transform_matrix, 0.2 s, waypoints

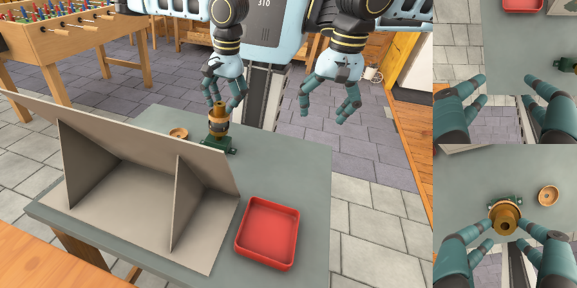R 385 44 144, -1 -1 -100, -8 -100 1, 38, tips 18 -27 131, 19 27 131, -19 26 131, -19 -27 131. L 379 283 188, 0 0 -100, 11 -99 0, 57, tips 19 37 131, 19 -37 131, -19 -37 131, -19 36 131. Base. Camera 900 278 458, -70 -34 -63, -46 89 3
right matrix: 0.997 -0.083 -0.006 0.385 -0.083 -0.997 -0.007 0.044 -0.006 0.007 -1.000 0.144; gripper: 0.038; thumb: 0.018 -0.027 0.131; index: 0.019 0.027 0.131; middle: -0.019 0.026 0.131; ring: -0.019 -0.027 0.131
left matrix: 0.994 0.106 -0.004 0.379 0.106 -0.994 -0.003 0.283 -0.004 0.003 -1.000 0.188; gripper: 0.057; thumb: 0.019 0.037 0.131; index: 0.019 -0.037 0.131; middle: -0.019 -0.037 0.131; ring: -0.019 0.036 0.131
base: 0.000 0.000 0.000

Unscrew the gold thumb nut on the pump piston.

right matrix: 0.734 -0.679 -0.010 0.390 -0.679 -0.734 -0.003 0.056 -0.006 0.009 -1.000 0.144; middle: -0.019 0.025 0.131; ring: -0.019 -0.025 0.131
left matrix: 0.995 0.103 -0.003 0.379 0.103 -0.995 -0.004 0.283 -0.003 0.004 -1.000 0.189; thumb: 0.019 0.036 0.131; ring: -0.019 0.037 0.131
